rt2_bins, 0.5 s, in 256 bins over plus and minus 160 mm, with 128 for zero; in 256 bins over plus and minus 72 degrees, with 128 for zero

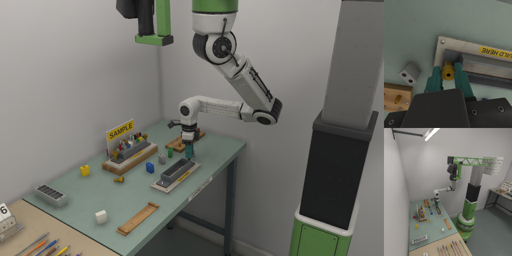R 536 -169 865, 0 0 -100, -37 93 0, 24. Base. Camera -170 939 1614, 48 -77 -43, -85 -53 -1

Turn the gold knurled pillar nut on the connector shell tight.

0 129 128 129 128 128 25 200 128 128 128
